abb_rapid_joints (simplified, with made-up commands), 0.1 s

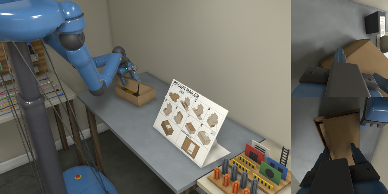R joints -32 18 95 -7 -100 -64, 522 30 932, 25 2 -97, 97 7 25, 70. L joints 0 27 61 39 -76 -28, 644 79 867, 22 -61 -76, -44 -76 48, 0. Torso joints 727. Base. Camera -456 -1480 1803, 52 70 -49, 78 -62 -6
T_ROB_R: MoveAbsJ [-32.0,18.3,94.8,-6.9,-100.2,-63.9], v10, fine, tool0;
T_ROB_R: g_MoveTo 70.2;
T_ROB_L: MoveAbsJ [0.0,27.3,60.5,39.2,-75.7,-28.3], v10, fine, tool0;
T_ROB_L: g_MoveTo 0.0;
Set_torso [727.1];
Set_base [0.0,0.0,0.0];

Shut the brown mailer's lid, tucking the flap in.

T_ROB_R: MoveAbsJ [-31.9,18.2,93.1,-6.5,-99.2,-63.7], v80, fine, tool0;
T_ROB_R: g_MoveTo 69.5;
T_ROB_L: MoveAbsJ [0.0,27.4,60.2,39.2,-75.5,-28.4], v20, fine, tool0;
T_ROB_L: g_MoveTo 0.4;
Set_base [0.1,0.0,0.0];
